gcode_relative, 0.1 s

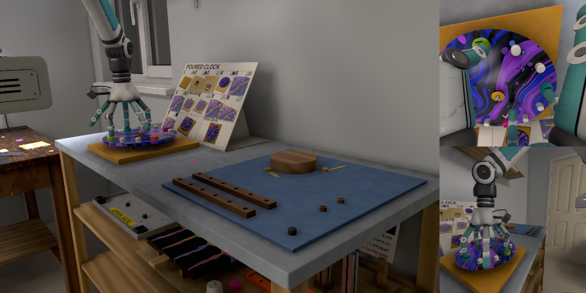R 502 428 74, -1 2 -100, 89 46 0, 122, tips 0 -69 147, 113 -37 129, 40 54 148, -42 57 146, -112 -36 130. Base. Camera 19 -708 295, 59 77 -24, 79 -61 -4

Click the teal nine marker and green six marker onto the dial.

G91 G1 X6.7 Y9.0 Z6.3 A-0.2 B0.0 C-1.9 S157.7
M100 (thumb) 0.0 -4.8 -1.0
M100 (middle) 3.3 4.3 -1.7
M100 (ring) -2.2 2.7 -0.5
